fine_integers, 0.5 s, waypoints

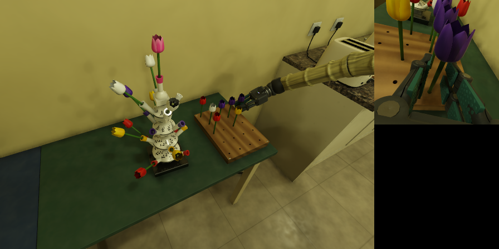R 885 -414 58, 28 86 -43, 95 -31 0, 26. Base. Camera 438 276 706, 55 -41 -72, -58 -82 3
88514,-41358,5791,-18078,-13024,-11398,2599,0,0,0

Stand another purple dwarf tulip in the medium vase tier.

88547,-41340,5828,-18087,-13016,-11400,0,2,1,2
